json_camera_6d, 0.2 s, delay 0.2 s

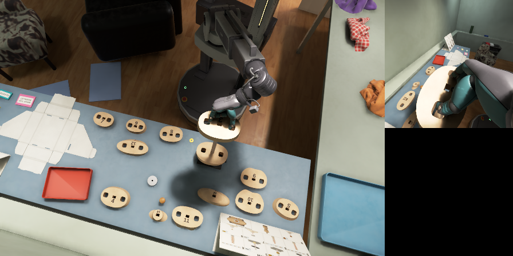R 100 -13 979, -13 76 64, -97 -23 7, 38, tips 15 5 123, 15 84 123, 7 32 70, -8 29 65, -17 31 57. Base. Camera 2178, 0 -34 -94
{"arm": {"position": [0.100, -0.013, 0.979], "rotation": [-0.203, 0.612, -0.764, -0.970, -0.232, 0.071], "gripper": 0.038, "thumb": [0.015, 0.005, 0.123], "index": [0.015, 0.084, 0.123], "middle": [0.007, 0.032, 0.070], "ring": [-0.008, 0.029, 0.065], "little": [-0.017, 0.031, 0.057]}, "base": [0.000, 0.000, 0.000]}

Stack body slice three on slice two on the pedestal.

{"arm": {"position": [0.105, -0.010, 0.990], "rotation": [-0.204, 0.615, -0.762, -0.970, -0.229, 0.074], "gripper": 0.023, "thumb": [0.017, 0.041, 0.115], "index": [0.018, 0.051, 0.119], "middle": [0.007, 0.032, 0.070], "ring": [-0.008, 0.029, 0.063], "little": [-0.016, 0.031, 0.058]}, "base": [0.000, 0.000, 0.000]}
